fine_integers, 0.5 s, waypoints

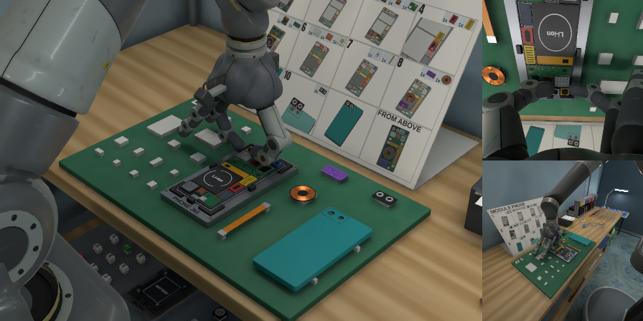R 565 251 38, 0 1 -100, -9 100 1, 22, tips 0 -25 158, 30 116 165, 0 20 160, -30 117 164. Base. Camera -72 -533 692, 52 65 -55, 77 -63 -2
56519,25055,3757,1472,-31350,-217,2189,0,-2476,15761,3034,11552,16490,0,2042,16038,-3034,11661,16395,0,0,0

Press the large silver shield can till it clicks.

55965,24989,3981,1473,-31356,-29,2231,0,-2370,15762,3034,12306,15835,0,2100,16034,-3034,12350,15798,-15,0,-2
